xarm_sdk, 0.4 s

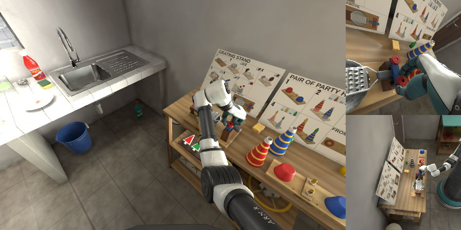R 564 -275 138, 0 0 -100, 8 -100 0, 26, tips 15 25 124, 23 66 125, 5 68 126, -9 40 58, -22 40 53. Base. Head -1 43. Camera 94 -3 657, 71 -1 -70, -1 -100 0
arm.set_servo_cartesian([564.3, -274.8, 137.7, -179.8, 0.1, 4.6])
arm.set_gripper_position(233)
arm.move_thumb(14.6, 25.3, 124.4)
arm.move_index(23.5, 65.8, 125.4)
arm.move_middle(5.5, 67.6, 125.6)
arm.move_ring(-9.5, 39.9, 58.4)
arm.move_little(-21.7, 39.6, 53.1)
base.move(0.0, 0.0, 0.0)
head.move(-0.6, 42.5)

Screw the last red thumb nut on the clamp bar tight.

arm.set_servo_cartesian([562.5, -274.7, 138.3, -179.9, 0.1, 55.4])
arm.set_gripper_position(299)
arm.move_thumb(14.7, 22.4, 124.4)
arm.move_index(23.6, 70.3, 125.4)
arm.move_middle(6.5, 70.7, 125.6)
arm.move_ring(-9.5, 40.8, 63.4)
arm.move_little(-21.7, 39.5, 57.5)
base.move(-0.1, 0.0, 0.0)
